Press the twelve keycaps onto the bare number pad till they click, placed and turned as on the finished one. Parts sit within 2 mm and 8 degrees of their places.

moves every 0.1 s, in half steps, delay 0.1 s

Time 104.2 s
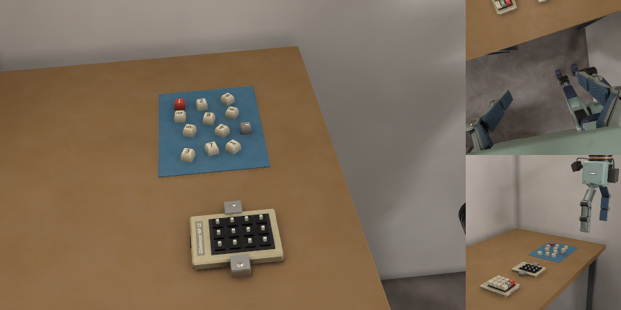C541 R569583361500600500494500600138e620477422

hold
B505500500
B518500500
B534500500
B545500500
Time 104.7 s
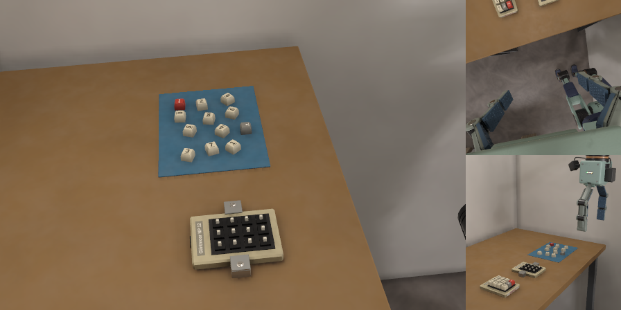C541 R564582361499600500494500600138e617477422

B549500500
B542500500
B528500500
hold
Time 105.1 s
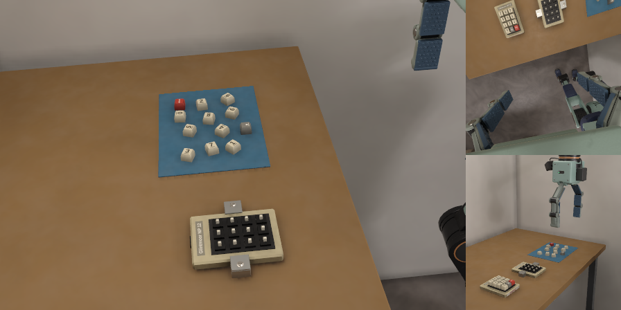C541 R543583359500600500494500600138e595477420

hold
hold
hold
hold
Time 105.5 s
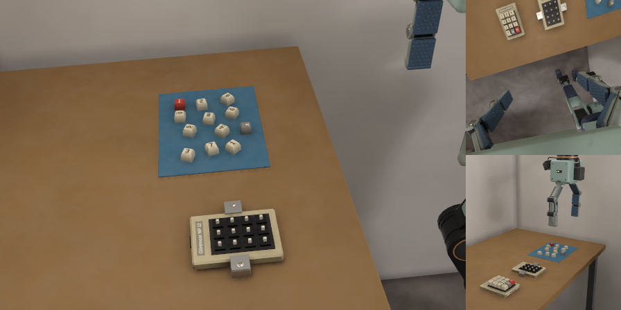C541 R544582359500600500494500600138e595477420

hold
R498500502500500500460
R484506516500498500460
R467514537500496500460
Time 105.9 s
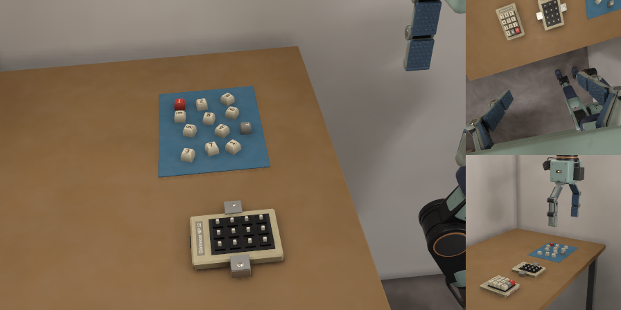C541 R542583361499600500493500600128e594477421

R444526562500492498460
R427534583500490500460
R418542592498490500460
R418546592498488500474
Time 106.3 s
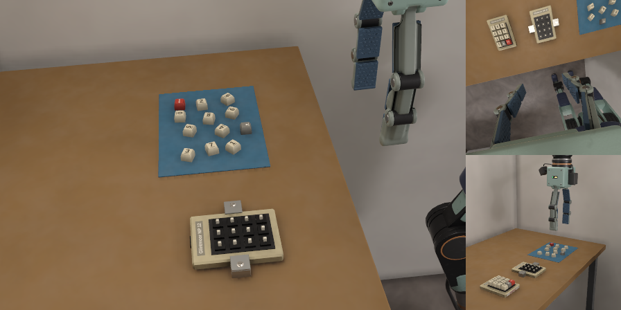C541 R530589374500600500488500599079e590479424

R416552592500488500500
R415554590500488502500
R418560592502490502500
R419562590500490502500
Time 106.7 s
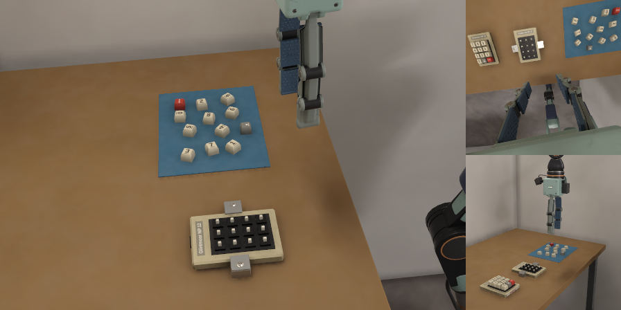C541 R510602396501600500478500598060e575487433

R417568590500488502500e435554543
R417570590500490502500e436560545
R425570583500490502500e443562540
R433564574500492502500e450560533
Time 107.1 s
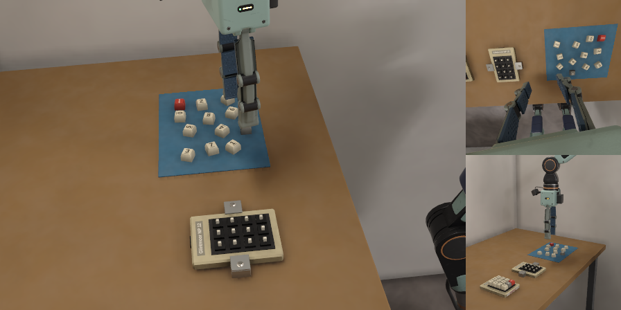C541 R492616416501600499470501595060e561500442

R449548555500494502500e465548523
R465534537501496504500e476534515
R482518517
R495504505502498502500
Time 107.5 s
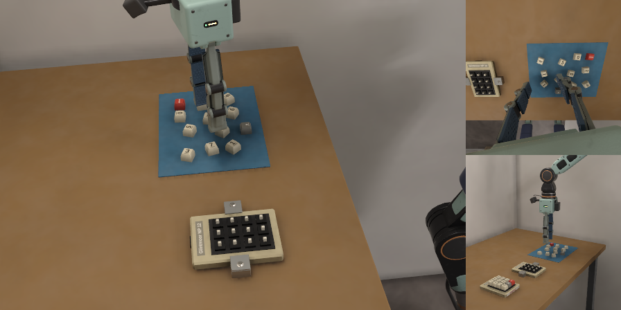C541 R485624424500600499467501594060e555508445

hold
hold
hold
hold
R500518498500502500463
